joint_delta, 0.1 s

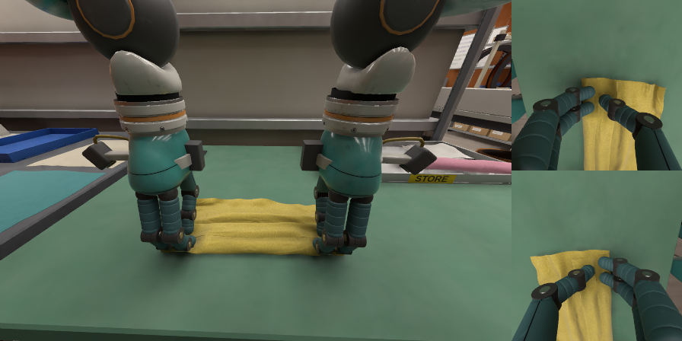R joints 102 49 -102 115 88 -62 -91, 388 -97 23, 4 0 -100, -100 5 -4, 5, tips 0 -11 145, 12 10 146, -12 11 146. L joints 113 45 -116 113 -85 51 81, 395 100 21, 4 0 -100, 100 -5 4, 5, tips 0 11 145, 12 -10 146, -12 -10 146. Torso joints 483. Base. Head 0 26. Camera 200 0 211, 90 0 -44, 0 -100 0

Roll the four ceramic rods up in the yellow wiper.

R498498499497498501500501t500500500i500500500m500500501 L499498500499498499502501t500501500i500500500m500500500
